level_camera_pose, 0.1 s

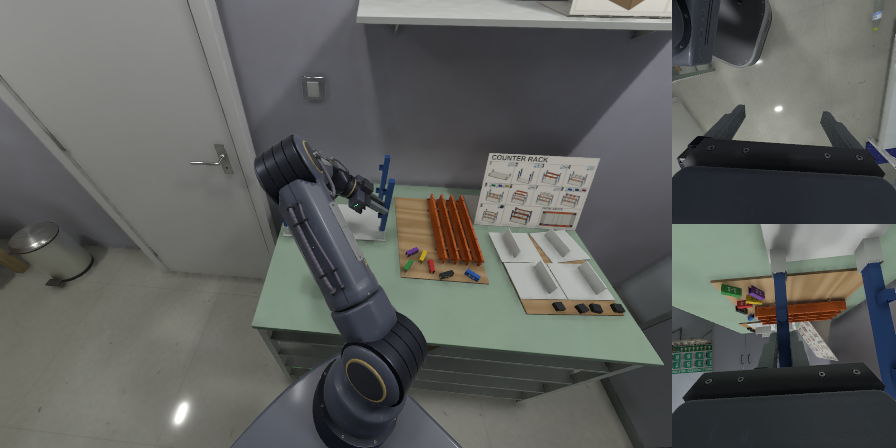R 149 587 591, 82 57 -5, 6 0 100, 16. L -396 490 -307, 0 100 0, -43 0 -91, 110. Base. Head -45 48. Camera 743, 0 75 67, 100 0 0
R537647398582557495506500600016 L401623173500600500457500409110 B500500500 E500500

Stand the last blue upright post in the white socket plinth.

R537650398582557495507500600000 E501500
